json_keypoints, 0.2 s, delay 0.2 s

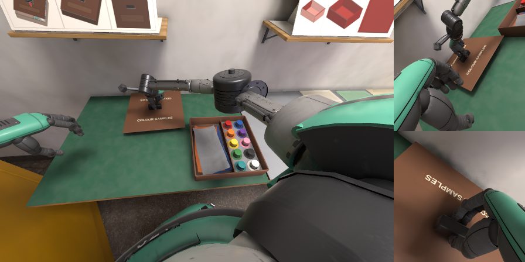R 683 -133 61, 0 1 -100, 91 -42 0, 16, tips 14 30 124, 25 60 125, 6 61 125, -10 42 56, -22 42 51. L 455 163 227, 13 -20 -97, -54 81 -24, 50, tips 15 -14 124, 21 -79 126, 4 -79 125, -13 -79 122, -28 -82 109. Base. Head -30 48. Camera 109 -39 558, 51 -33 -80, -50 -87 5
{"right": {"points": [682.8, -134.3, 181.3, 667.0, -125.4, 61.3, 699.5, -140.4, 61.3], "thumb": [14.1, 29.8, 124.1], "index": [25.4, 59.8, 125.5], "middle": [6.0, 61.3, 125.0], "ring": [-9.9, 42.2, 56.0], "little": [-21.8, 41.6, 50.8]}, "left": {"points": [439.8, 186.7, 343.6, 436.5, 191.2, 218.7, 474.0, 134.4, 235.3], "thumb": [14.6, -14.2, 124.2], "index": [20.7, -79.4, 125.6], "middle": [3.7, -79.1, 125.3], "ring": [-12.9, -79.5, 122.0], "little": [-27.7, -81.5, 109.3]}, "base": [0.0, 0.0, 0.000], "head": [-0.522, 0.838]}

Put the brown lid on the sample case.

{"right": {"points": [664.8, -125.8, 214.6, 655.5, -119.8, 94.7, 674.7, -128.6, 94.6], "thumb": [19.0, 63.6, 109.3], "index": [20.9, 41.5, 117.6], "middle": [5.4, 46.9, 117.7], "ring": [-10.4, 41.8, 56.6], "little": [-21.3, 41.7, 51.4]}, "left": {"points": [439.3, 186.7, 343.9, 435.9, 191.3, 219.0, 473.6, 134.2, 235.7], "thumb": [14.7, -13.9, 124.2], "index": [20.7, -79.6, 125.6], "middle": [3.7, -79.2, 125.3], "ring": [-12.9, -79.6, 122.0], "little": [-27.7, -81.7, 109.3]}, "base": [0.0, 0.1, 0.000], "head": [-0.519, 0.838]}
